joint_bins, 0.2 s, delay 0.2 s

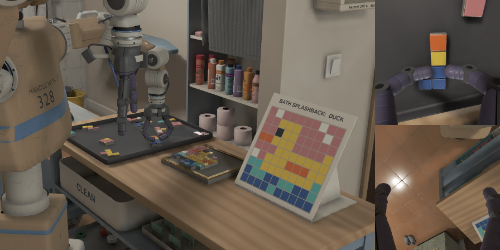R joints 155 29 -126 108 -76 50 67, 336 -268 358, 0 0 -100, 0 100 0, 126, tips 0 -74 146, 0 74 147. L joints 97 75 -123 92 -62 0 -49, 302 535 11, 0 0 -100, 91 41 0, 14, tips 0 17 131, 0 -13 131. Torso joints 523. Base. Camera 510 -1300 688, -5 95 -32, 100 6 1

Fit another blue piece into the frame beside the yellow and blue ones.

128 128 128 128 128 128 128 255 128 128 128 128 128 128 131 130 129 130 123 128 128 0 128 127 128 128 130 127 128 128 128 128
